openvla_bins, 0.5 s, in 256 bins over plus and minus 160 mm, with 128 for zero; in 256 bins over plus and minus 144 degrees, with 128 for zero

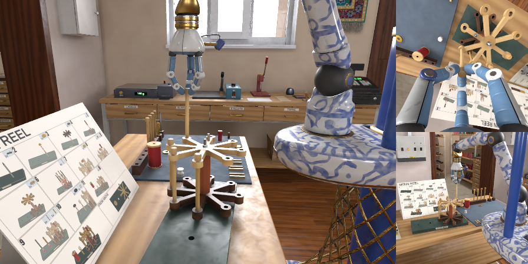R -29 -113 726, -1 96 28, -21 27 -94, 10, tips 0 -13 146, 12 7 146, -11 6 146. Base. Camera 405, 0 -96 -28

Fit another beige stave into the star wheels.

125 187 146 128 128 128 0 128 128 128 128 128 128 128 128 128 128 128 128
